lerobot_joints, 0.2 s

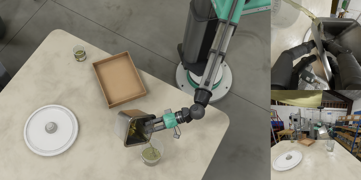R joints 35 161 186 -64 -60 60, 721 -701 1157, -3 -92 -38, 26 -38 89, 0, tips 19 -4 145, 18 9 147, -18 9 146, -18 -6 145. Torso joints 921. Camera 1253 -862 2738, -42 9 -90, 23 97 -1
{"j1.pos": 34.9, "j2.pos": 161.3, "j3.pos": 186.3, "j4.pos": -63.7, "j5.pos": -59.8, "j6.pos": 60.3, "grip.pos": 0, "thumb_x.pos": 18.7, "thumb_y.pos": -4.2, "thumb_z.pos": 145.2, "index_x.pos": 18.4, "index_y.pos": 9.1, "index_z.pos": 146.8, "middle_x.pos": -18.4, "middle_y.pos": 8.9, "middle_z.pos": 146.2, "ring_x.pos": -18.4, "ring_y.pos": -5.7, "ring_z.pos": 145.2, "t1.pos": 921.4}

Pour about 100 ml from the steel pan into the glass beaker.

{"j1.pos": 34.8, "j2.pos": 161.4, "j3.pos": 186.4, "j4.pos": -64.9, "j5.pos": -60.1, "j6.pos": 60.2, "grip.pos": 0, "thumb_x.pos": 18.6, "thumb_y.pos": 12.9, "thumb_z.pos": 136.0, "index_x.pos": 18.4, "index_y.pos": -20.4, "index_z.pos": 129.4, "middle_x.pos": -18.4, "middle_y.pos": -17.6, "middle_z.pos": 130.6, "ring_x.pos": -18.4, "ring_y.pos": 19.4, "ring_z.pos": 131.0, "t1.pos": 921.5}
